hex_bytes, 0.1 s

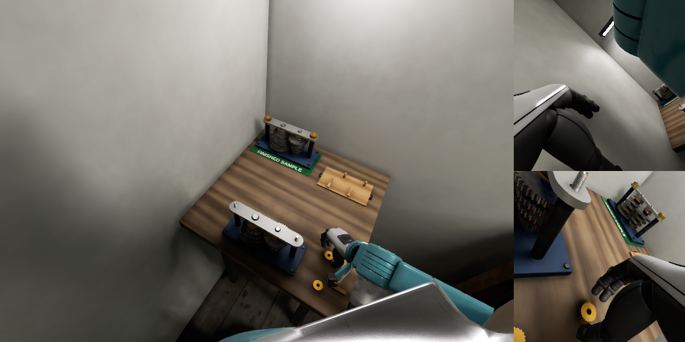R 212 679 263, 0 100 -1, -14 1 99, 44, tips 15 17 125, 24 76 125, 6 76 126. L -377 222 -73, 9 84 54, -21 54 -82, 96, tips 15 12 123, 21 -106 124, 4 -106 125. Base. Head -16 50. Camera 709, 0 76 65, 100 0 0

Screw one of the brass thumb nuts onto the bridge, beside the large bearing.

8048058158008008009ED7FF82E8008007DF8008007E0800800800800800800800000800800800800800800800800800800800800800800
